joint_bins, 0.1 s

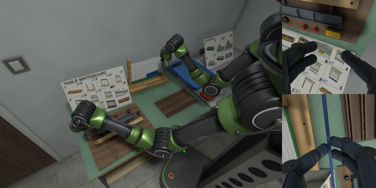R joints -8 14 119 -25 -98 -158, 540 -210 267, -2 -7 -100, -89 45 -2, 0, tips 0 -8 145, 12 8 147, -12 9 146. L joints 24 23 92 -3 -84 -126, 635 401 204, 26 -41 -87, 38 88 -29, 37, tips 0 28 145, 12 -27 146, -12 -27 146. Torso joints 679. Base. Camera 183 557 874, 40 -55 -73, -80 -60 1

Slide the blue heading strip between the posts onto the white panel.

131 141 116 132 125 127 0 128 128 128 128 128 128 128 128 128 128 128 128 128 128 128 76 128 128 128 128 128 128 128 128 128 128 128 128 128
